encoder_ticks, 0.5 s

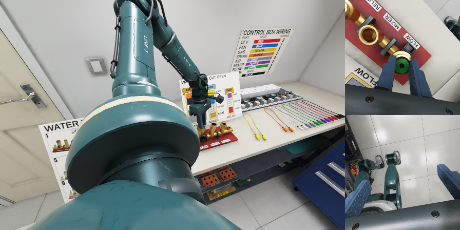R joints -6 124 35 121 -47 93 -136, 308 -280 368, 0 0 -100, 0 -100 0, 110. L joints -11 129 -31 112 -32 37 99, 336 445 132, 12 -24 -96, -87 -49 1, 22. Torso joints 412. Base. Head 71 38. Camera 57 81 533, 26 74 -62, 95 -33 0
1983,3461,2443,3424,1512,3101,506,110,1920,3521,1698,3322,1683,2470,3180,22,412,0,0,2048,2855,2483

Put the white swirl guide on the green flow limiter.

1983,3461,2443,3424,1512,3101,506,110,1921,3522,1698,3321,1684,2472,3180,37,412,0,0,2048,2855,2483
